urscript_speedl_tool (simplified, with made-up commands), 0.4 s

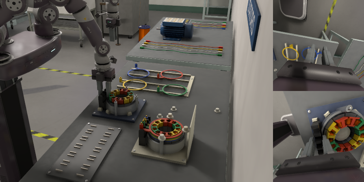R -152 621 1190, 0 100 0, 96 0 -29, 30. L -137 498 1640, 0 100 0, 29 0 96, 26. Base. Camera 687, 0 46 89, 100 1 0

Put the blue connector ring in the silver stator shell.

right: speedl(in_tool([-0.018, -0.002, -0.057, 0.00, 0.00, 0.00]), a=5)
right: rq_move(175)
left: speedl(in_tool([-0.042, 0.016, 0.043, 0.01, 0.00, -0.29]), a=5)
left: rq_move(185)
set_base([0.000, 0.000, 0.000])
